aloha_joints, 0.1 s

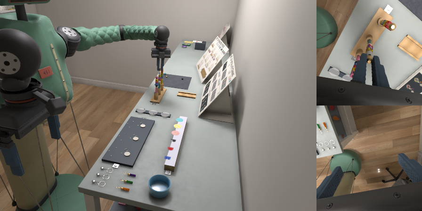R joints 19 109 -6 124 112 -91 30, 508 -538 1191, 0 0 -100, 0 -100 0, 110. L joints 59 80 -50 127 -88 100 155, 561 447 1047, 0 0 -100, 94 34 0, 12. Torso joints 658. Base. Camera 834 -859 1526, -18 86 -48, 97 23 4
[1.023, 1.402, -0.867, 2.222, -1.541, 1.747, 2.713, 0.11, 0.325, 1.897, -0.106, 2.157, 1.956, -1.584, 0.519, 1.00, 0.658, 0.000, 0.000, 0.000]

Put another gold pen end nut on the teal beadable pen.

[1.016, 1.403, -0.870, 2.224, -1.548, 1.739, 2.713, 0.08, 0.324, 1.897, -0.106, 2.157, 1.956, -1.584, 0.519, 1.00, 0.658, 0.000, 0.000, 0.000]
